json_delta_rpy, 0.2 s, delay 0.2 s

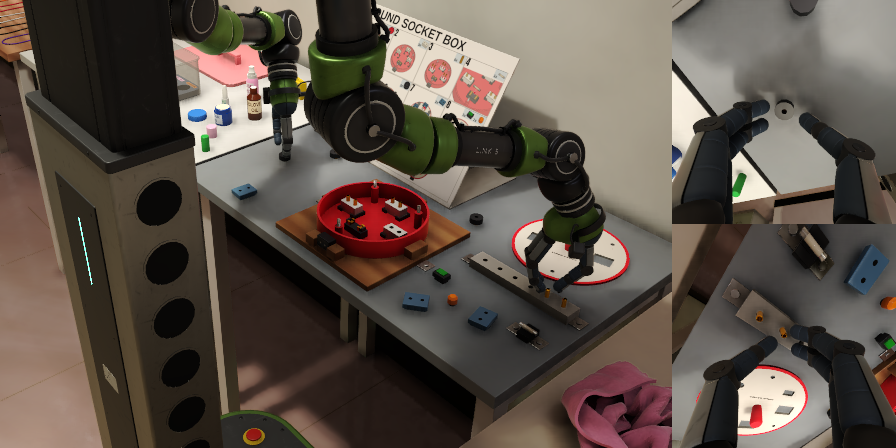R 441 -336 44, -11 11 -99, -71 68 16, 14, tips 0 -16 146, 12 15 146, -12 15 147. L 393 324 39, 3 6 -100, -49 -87 -7, 33, tips 0 26 146, 12 -24 147, -12 -24 147. Base. Camera -493 -922 836, 53 65 -55, 77 -63 1

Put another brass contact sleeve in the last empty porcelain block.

{"right": {"position": {"x": -0.2, "y": -0.6, "z": -1.0}, "grip": 0.00, "thumb": {"thumb_x": 0.0, "thumb_y": 4.3, "thumb_z": 0.0}, "index": {"index_x": 0.0, "index_y": -3.1, "index_z": 0.1}, "middle": {"middle_x": 0.0, "middle_y": -4.0, "middle_z": 0.1}}}
